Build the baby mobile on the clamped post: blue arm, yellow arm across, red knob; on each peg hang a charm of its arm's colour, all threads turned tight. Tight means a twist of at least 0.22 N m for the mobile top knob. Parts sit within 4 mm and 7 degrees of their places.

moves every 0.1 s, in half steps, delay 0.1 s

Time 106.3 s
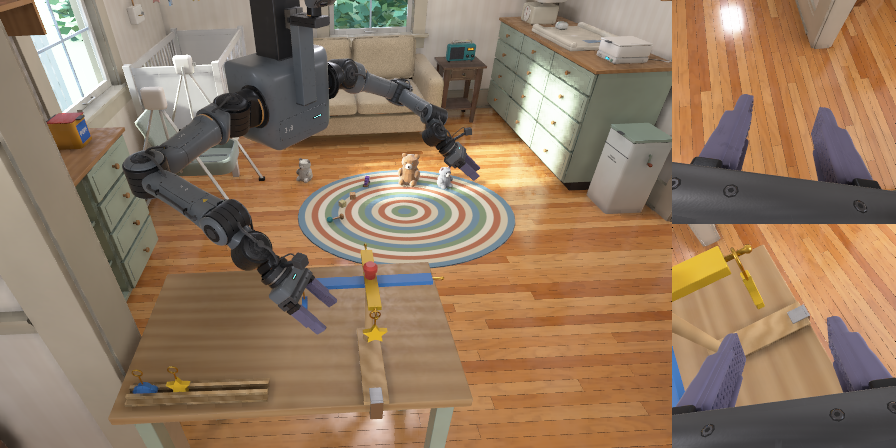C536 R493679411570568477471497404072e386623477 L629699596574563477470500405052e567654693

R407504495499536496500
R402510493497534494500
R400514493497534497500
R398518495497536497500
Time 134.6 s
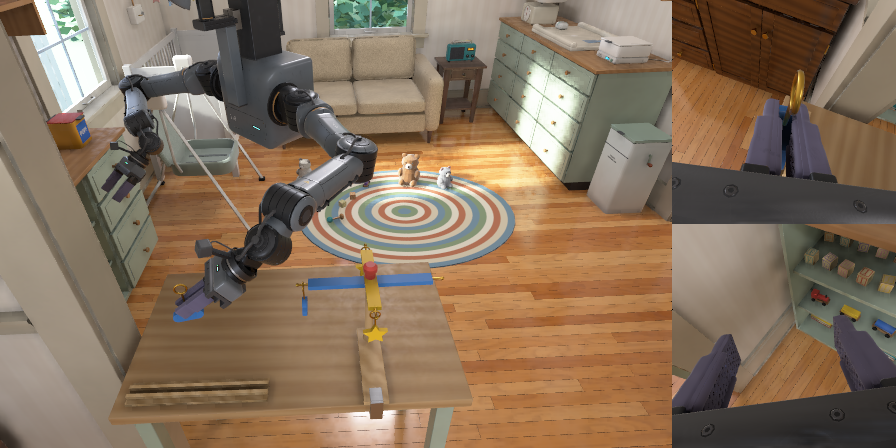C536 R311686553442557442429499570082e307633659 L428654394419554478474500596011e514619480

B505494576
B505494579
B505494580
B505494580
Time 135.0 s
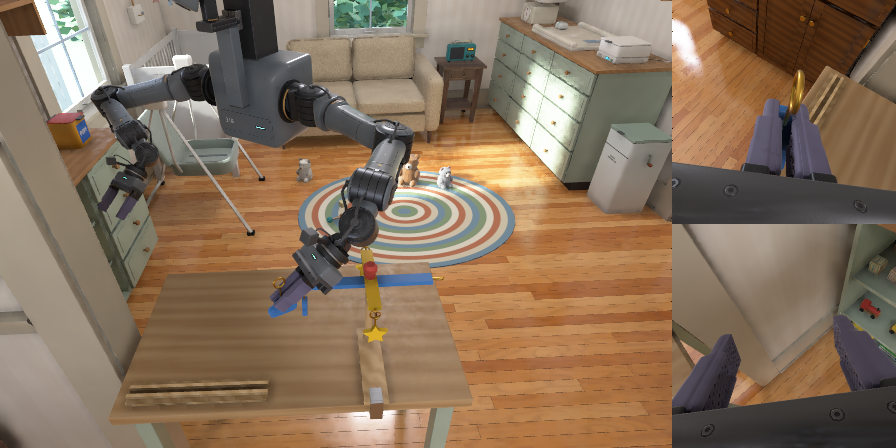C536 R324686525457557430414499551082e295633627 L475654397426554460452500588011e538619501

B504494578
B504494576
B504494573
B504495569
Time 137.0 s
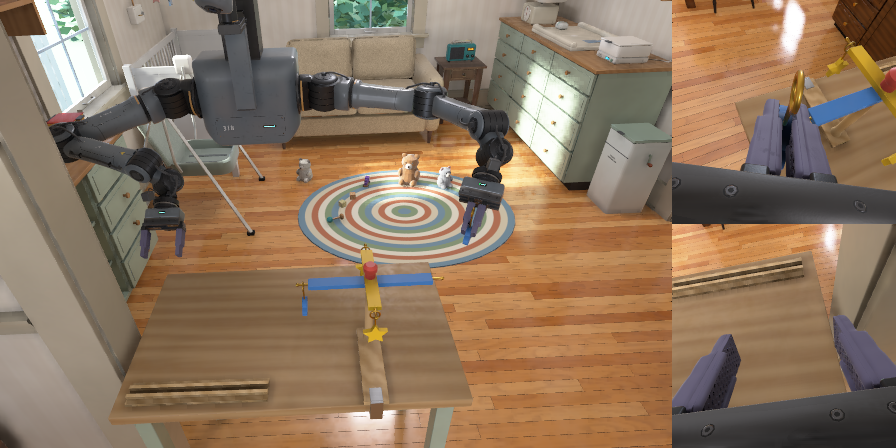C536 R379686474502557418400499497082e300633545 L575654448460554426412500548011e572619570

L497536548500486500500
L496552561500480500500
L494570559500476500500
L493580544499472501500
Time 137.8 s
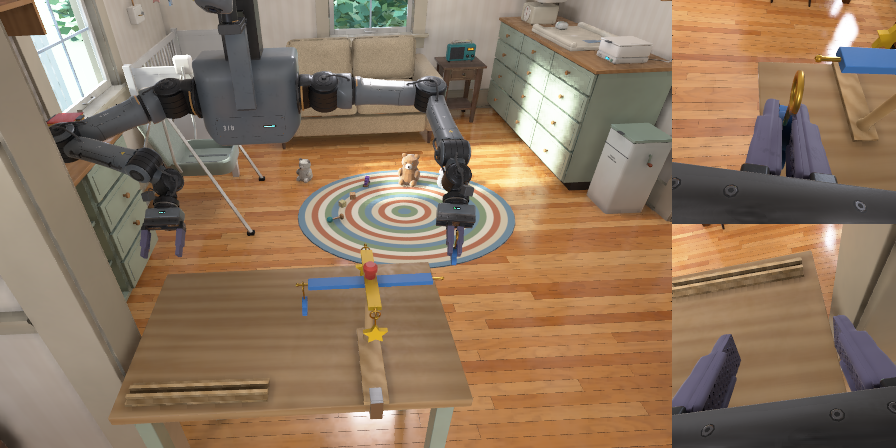C536 R379686474502557418400499497082e300633545 L573682459488555417401499514011e576621591

L501556419500478500500
L501546422499482499500
L500532441500488497500
L501518462501492499500e486510458
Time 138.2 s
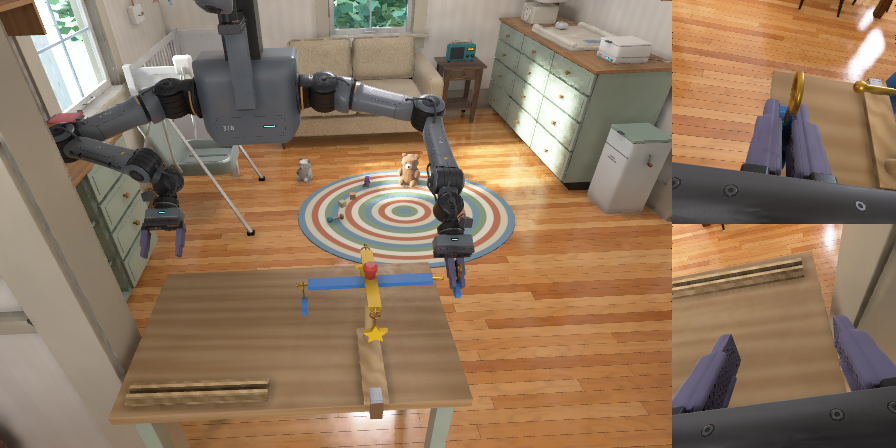C536 R379686474502557418400499497082e300633544 L573694442500554416400499500011e573630574

L503506483
L503500494
hold
hold
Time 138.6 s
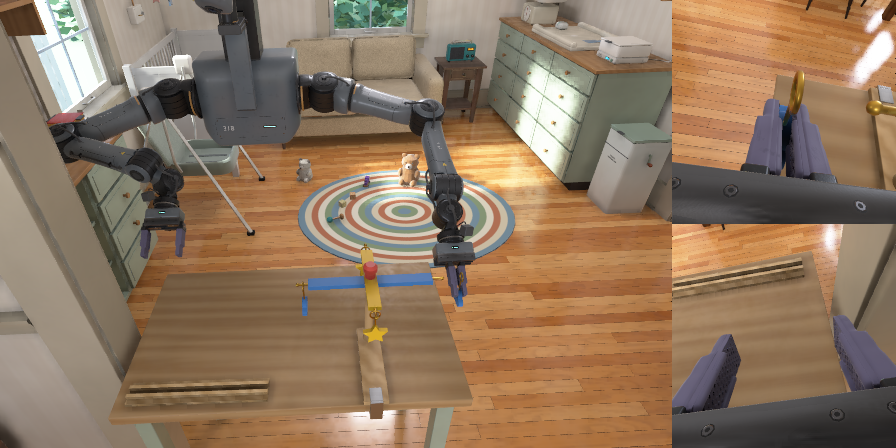C536 R379686474502557418400499497082e300633544 L574695439502555416400500497011e571632569

hold
hold
L483500500
L465500499
L453500499
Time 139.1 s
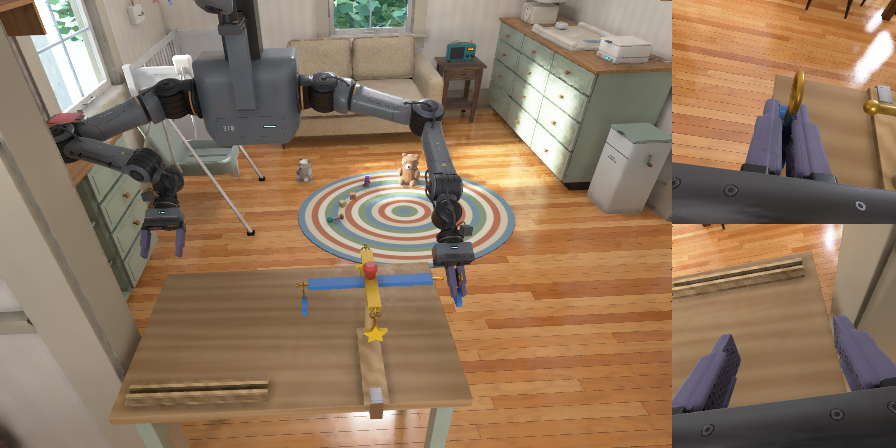C536 R380686474502557418400499497082e300633544 L572696439502555416400500497011e571632569

L452500500
L456500499
L462500499
L473506499
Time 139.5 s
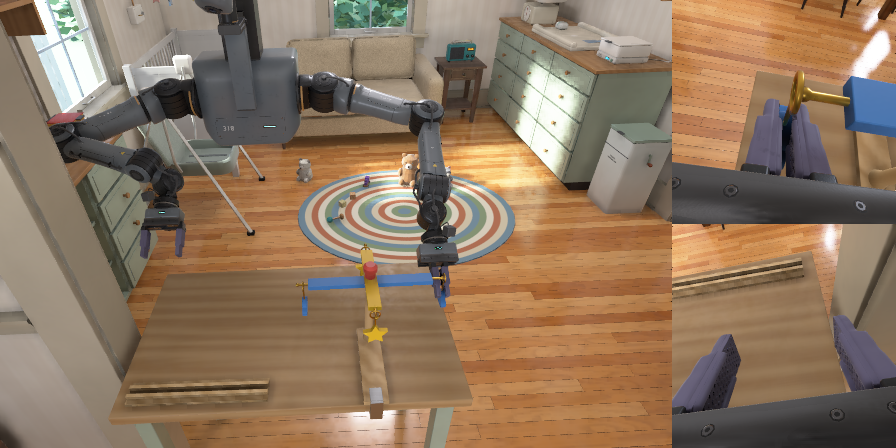C536 R379686474502557418400499497082e300633544 L563696439502555416400500497011e570632568

L486512500
hold
hold
hold
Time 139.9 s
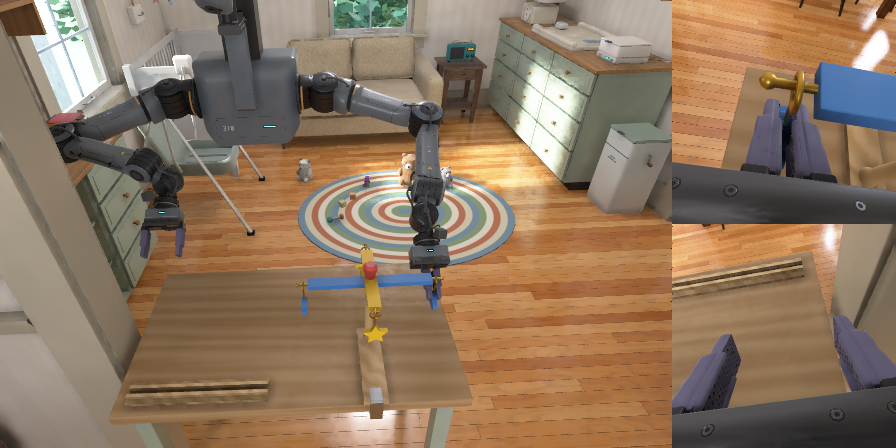C536 R379686474502557418400499497082e300633544 L558697439502555416400500497011e570633567

L500500500500500500527
hold
hold
hold
hold
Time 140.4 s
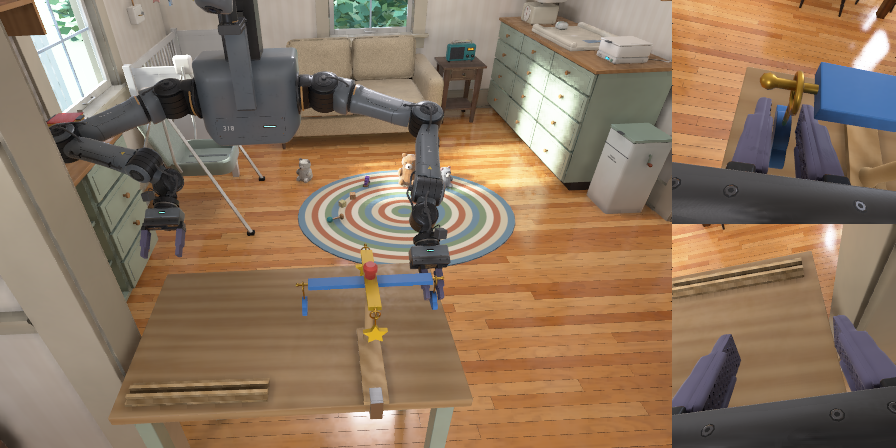C536 R379686474502557418400499497082e300633544 L558697439502555416400500497031e570633567

hold
L501494507
L500486520
L499472544
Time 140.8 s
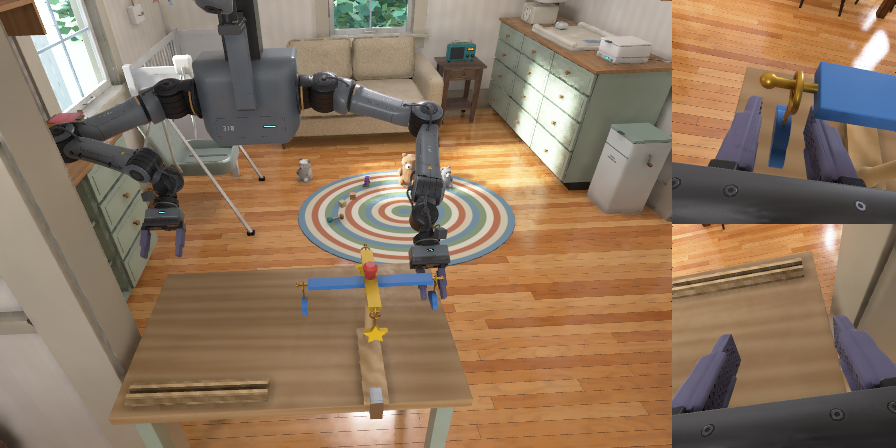C536 R379686474502557418400499497082e300633544 L558697439502555416400500497038e570633568

L499456569
L500442582
L499434583
L496428581
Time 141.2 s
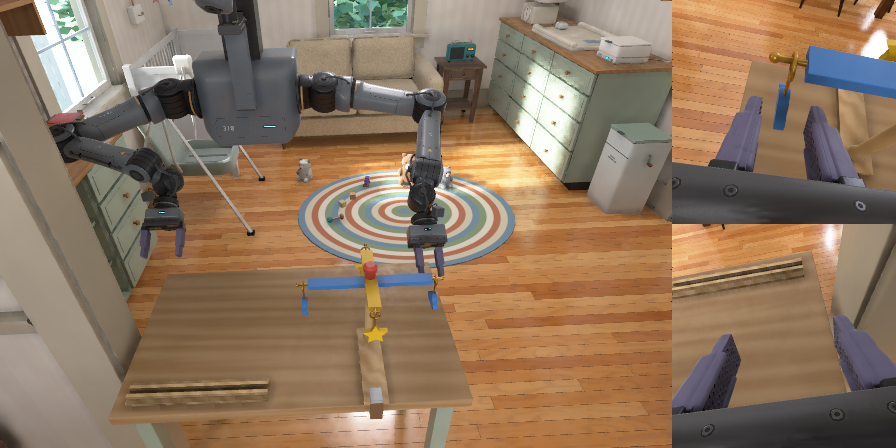C536 R379686474502557418400499497082e300633544 L558687453503555416400500497038e575626581

L496426581
L497426579
L497428576500502500500
L497438565
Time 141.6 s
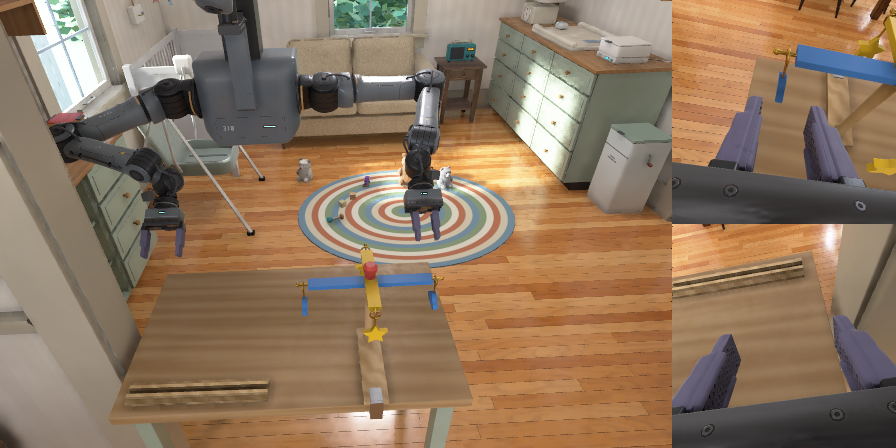C536 R379686474502557418400499497082e300633544 L557671471503554416400500497038e576616600

L499456547
L499476524
L499490507
L500498500
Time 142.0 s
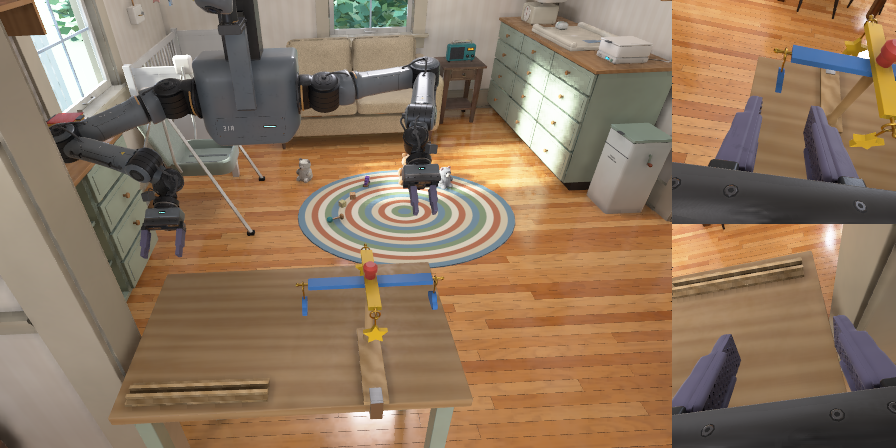C536 R379686474502557418400499497082e300633544 L557661482502554416400500498038e575611612

hold
hold
hold
hold
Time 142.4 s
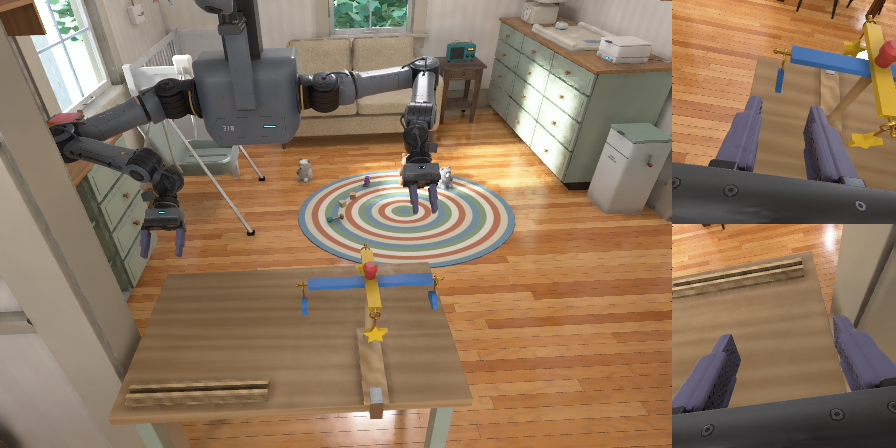C536 R379686474502557418400499497082e300633544 L557661482502554416400500498038e575611612

hold
hold
hold
hold
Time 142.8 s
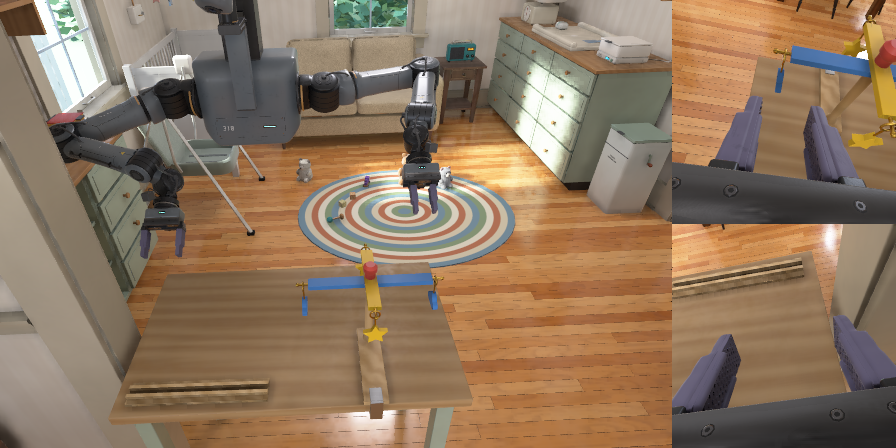C536 R379686474502557418400499497082e300633544 L557661482502554416400500498038e575611612

done
